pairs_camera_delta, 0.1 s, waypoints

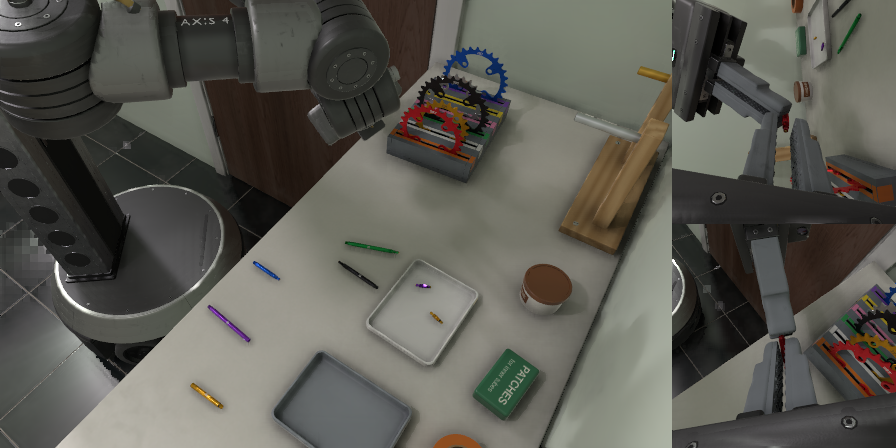R 26 -162 716, 3 -13 99, 81 -57 -10, 5. L 15 -182 740, 50 76 -41, 17 38 91, 13. Camera 594, -3 -63 -78

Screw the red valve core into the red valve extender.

R: position x=+0 y=+0 z=+0 rotation rx=+0.0 ry=-0.1 rz=-0.1 grip=-5 | L: position x=+0 y=+0 z=+0 rotation rx=-21.2 ry=-33.7 rz=+18.3
